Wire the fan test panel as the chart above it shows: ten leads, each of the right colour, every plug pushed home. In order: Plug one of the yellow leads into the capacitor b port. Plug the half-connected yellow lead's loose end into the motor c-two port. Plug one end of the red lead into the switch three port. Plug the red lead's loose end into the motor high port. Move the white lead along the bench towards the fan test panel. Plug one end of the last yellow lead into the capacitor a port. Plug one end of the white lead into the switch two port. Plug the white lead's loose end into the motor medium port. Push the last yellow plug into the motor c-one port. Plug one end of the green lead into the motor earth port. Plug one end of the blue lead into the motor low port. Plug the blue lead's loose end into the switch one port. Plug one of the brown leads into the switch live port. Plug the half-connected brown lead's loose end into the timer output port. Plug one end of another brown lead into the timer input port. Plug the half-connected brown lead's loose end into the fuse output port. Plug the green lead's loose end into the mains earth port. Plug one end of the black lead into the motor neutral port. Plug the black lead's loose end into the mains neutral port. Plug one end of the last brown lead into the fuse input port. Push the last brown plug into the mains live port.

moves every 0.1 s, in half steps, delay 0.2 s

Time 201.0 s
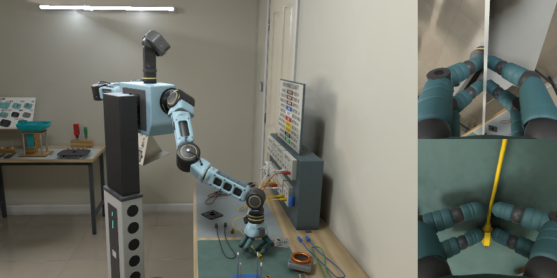C512 R552675572503600493592500538005t519490609i519511609m481511609r481488609e486588601 L395583826480597485577525559000t519504629i519491629m481491630r481503629e349540785

Rt500505500i500495500m500501499r500499499
Rt500505500i500495500
Rt500502499i500499499
Rt500503498i500495497m500495498r500505498
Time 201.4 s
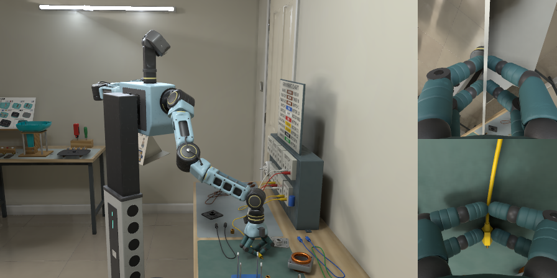C512 R552674572503600493592500538000t519494610i519508610m481512609r481488609e486587601 L395583826480597485577525559000t519504629i519491629m481491630r481503629e349540785

Rt500504496i500493495m500493497r500507497
Rm500494497r500506497
Rt500503497i500494496m500497498r500503498
Rr500503498
